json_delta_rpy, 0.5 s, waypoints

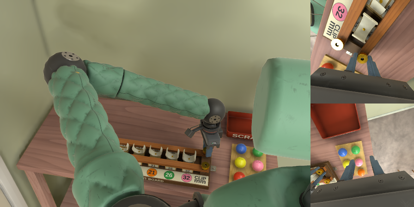R 617 -252 142, 0 1 -100, -26 -97 -1, 44. L 625 -16 63, 0 -1 -100, 100 9 0, 29. Base. Camera -148 223 1022, 74 -4 -67, -6 -100 -1

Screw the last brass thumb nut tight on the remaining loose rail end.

{"right": {"position": {"x": 0.3, "y": 0.0, "z": 0.2}}, "left": {"position": {"x": -0.2, "y": 1.7, "z": 0.6}, "rotation": {"roll": 0.6, "pitch": -0.2, "yaw": -64.9}, "grip": 0.18}, "base": {"forward": 0.1, "left": 0.0, "turn_left": 0.0}}
